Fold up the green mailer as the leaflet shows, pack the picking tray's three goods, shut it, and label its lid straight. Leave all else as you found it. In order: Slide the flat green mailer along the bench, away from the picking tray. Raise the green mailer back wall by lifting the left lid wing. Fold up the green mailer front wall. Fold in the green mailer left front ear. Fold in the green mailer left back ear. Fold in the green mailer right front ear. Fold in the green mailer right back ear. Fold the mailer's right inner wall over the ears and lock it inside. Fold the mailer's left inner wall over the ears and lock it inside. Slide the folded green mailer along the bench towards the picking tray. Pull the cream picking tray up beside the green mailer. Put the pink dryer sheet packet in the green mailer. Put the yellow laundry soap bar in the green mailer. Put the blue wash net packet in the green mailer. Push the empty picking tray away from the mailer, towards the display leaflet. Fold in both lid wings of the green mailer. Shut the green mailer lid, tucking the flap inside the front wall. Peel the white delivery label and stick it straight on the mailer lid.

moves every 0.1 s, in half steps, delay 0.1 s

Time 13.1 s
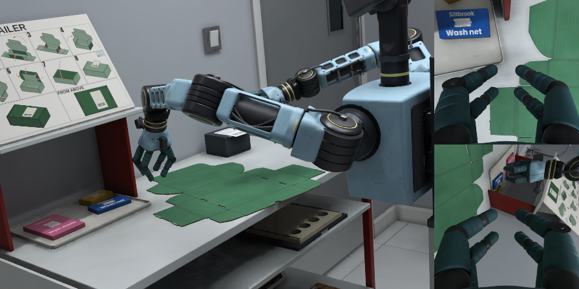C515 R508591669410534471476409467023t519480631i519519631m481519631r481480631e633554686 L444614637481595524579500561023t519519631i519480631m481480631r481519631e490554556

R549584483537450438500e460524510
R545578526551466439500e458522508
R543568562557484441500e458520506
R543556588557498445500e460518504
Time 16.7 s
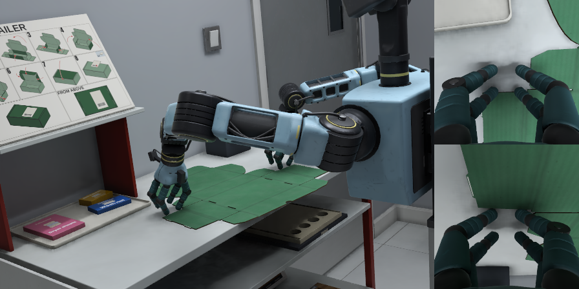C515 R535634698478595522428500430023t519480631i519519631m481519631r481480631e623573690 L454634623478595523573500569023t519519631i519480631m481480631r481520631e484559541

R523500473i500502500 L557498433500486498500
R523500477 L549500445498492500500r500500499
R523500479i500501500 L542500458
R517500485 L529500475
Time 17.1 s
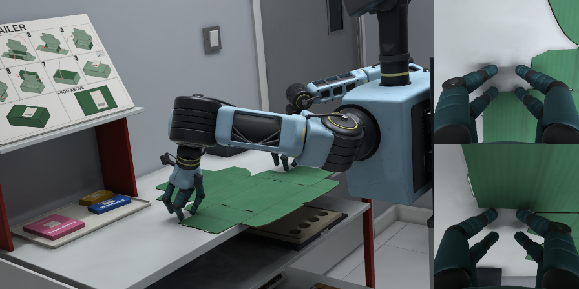C515 R538634693476595521433500426024t519480631i519521631m481519631r481480631e627573691 L463634612477595521567500574023t519519631i519480631m481480632r481520631e484559528

L513498487m500501499
Ri500499500
hold
hold
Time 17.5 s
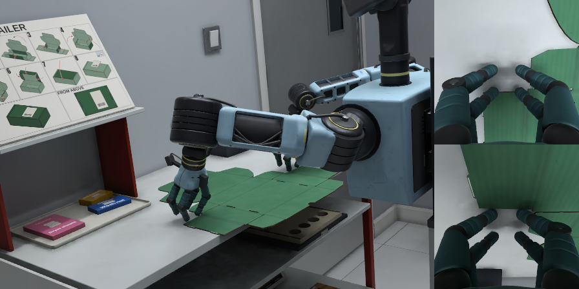C515 R540634692477595521433500426024t519480631i519521631m481519631r481480631e629574691 L466634609477595521567500574023t519519631i519480631m481481631r481520631e484559525

R502468498 L493464490500496496500t500502500i500499500m500498500r500501500
R504440492500498498500 L485432483500490492500
R507436472502482498500 L479424483501472480500
R513458449502466494500e506480498 L479440489502452466500
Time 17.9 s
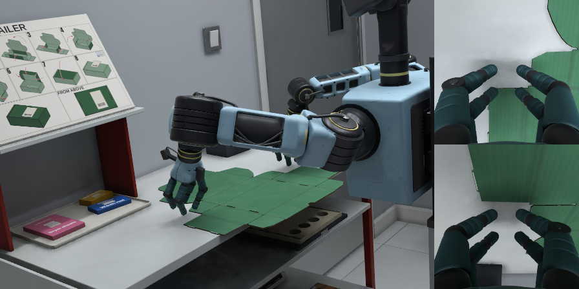C515 R540627691477595520435500424023t519480631i519520631m481519631r481480631e629571690 L464625607480596519562497579025t519521631i519480631m481479631r481521631e485557522

R517482433500452492500 L478458499502436456500
R518496427499446490500 L478468505502432452500
R520502423499444490500 L478474505502430452500e496502532
R522504421499444490500 L480478505504430452500e497502526
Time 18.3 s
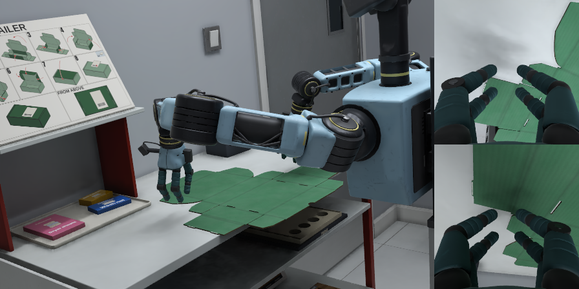C515 R543625679476596514461504408023t519480631i519520631m481519631r481480631e631570690 L460619608501599517523483596026t519521631i519479631m481479631r481521631e485557526

R522502419499444490500 L480478503504430452500
R522502421499442490500 L480480503504432452500
R522502423499442490500 L480482505502432452500
R522504423499442490500 L480484509502432454500
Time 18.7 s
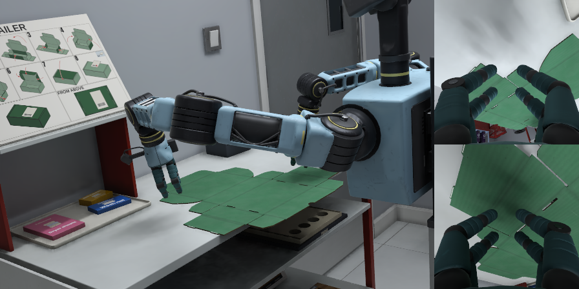C515 R547625666478597507491506401023t519480631i519520631m481519631r481480631e630570690 L457616608520595522482481597026t519521631i519479631m481479631r481521631e484558529

R522504423497444490500 L483488511502430454500
R522502425497444490500 L485492511502430452500
R522502427499444490500e476492501 L485496513502432452500
R520502427500444492500e468490498 L487498517499434450500
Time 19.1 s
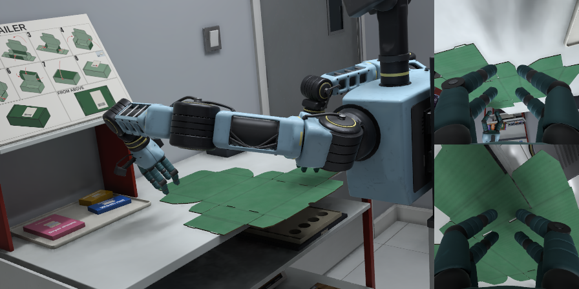C515 R551626651483599500530505405023t519480631i519520631m481519631r481480631e626569690 L454614611536586537435495576026t519521631i519479631m481479631r481521631e483563531

R520502427500444492500 L487502519495436448500
R518502429499444490500 L489506521491438444500
R519504431499444490500 L491510524489440442500
R517508435499446490500 L492516530489440442500
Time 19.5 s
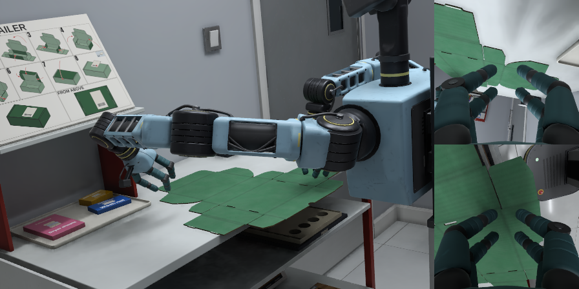C515 R554626639490599496560503420023t519480631i519520631m481519631r481480631e619568690 L451614615546574549414523546026t519521631i519479631m481479631r481521631e482568535

R513518443498460494500 L492518534489440442500
R510526451498476496500 L492520536489440442500
R506536462 L492522538489440442500
R502540468 L494522538489440442500
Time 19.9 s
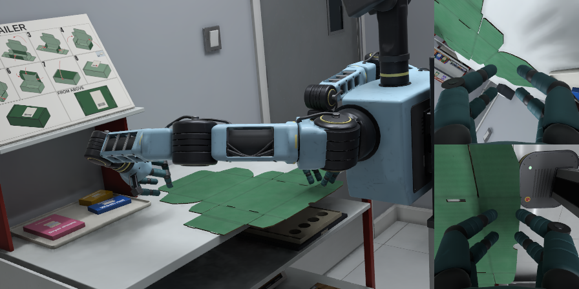C515 R556630630494600494574500433023t519480631i519520631m481519631r481480631e613568689 L450617621550562561416552515026t519521631i519479631m481479631r481521631e482572539

R501536480 L494522538491440440500
R501530490500500500500 L494522538491440440500
R502524498 L494522538489440442500e500514492
R502522500 L496520536489444446500
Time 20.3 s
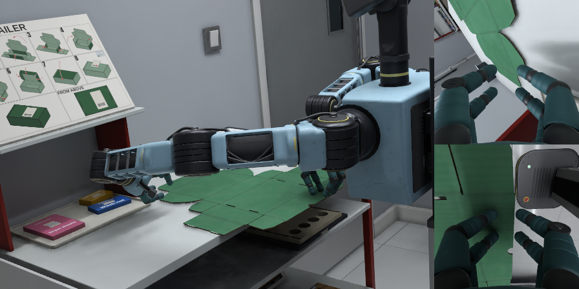C515 R556636627494600494574500433023t519480631i519520631m481519631r481480631e609571688 L448621628545548575441579485026t519521631i519479631m481479631r481521631e482578540

R504516500 L497514524492460462500
hold
L502500502
hold
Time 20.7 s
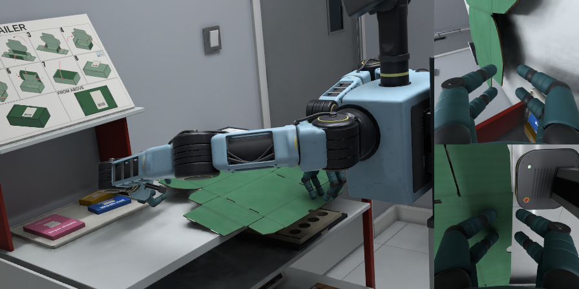C515 R556638627494600494574500433023t519480631i519520631m481519631r481480631e609572688 L447624633537543582464589470026t519521631i519479631m481479631r481521631e481579538

hold
hold
hold
L504498502
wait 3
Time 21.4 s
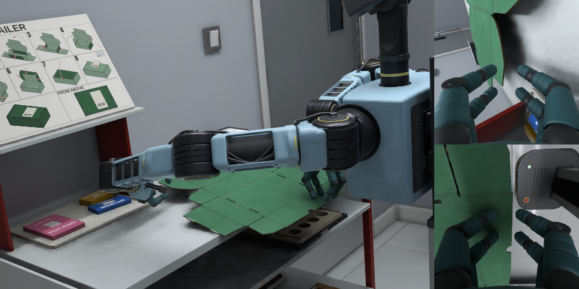C515 R556638627494600494574500433023t519481631i519520631m481519631r481480631e609572688 L447624633537543582464588470026t519521631i519479631m481479631r481521631e481579538

Rt500499500 L517504521498500498500
L530512543498500496500t500496500i500505500m500504500r500496500
L539514552
L536508548t500496500i500505500m500504500
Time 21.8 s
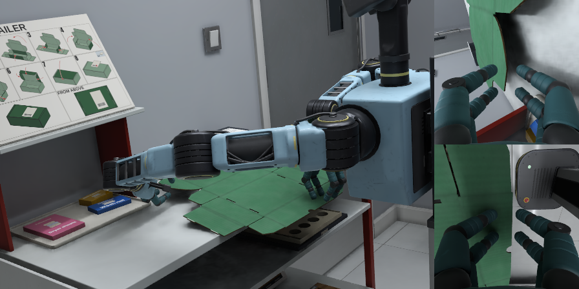C515 R556638627494600494574500433023t519480631i519520631m481519631r481480631e609572688 L450625637538543582465589470022t519519631i519481631m481480631r481520631e482579540

L530502535t500496500i500505500m500504500r500496500
Rt500499501 L523500525t500496500i500505500m500504500r500496500
L515500513t500496500i500505500m500504500
Lt500496500i500505500m500504500r500496500
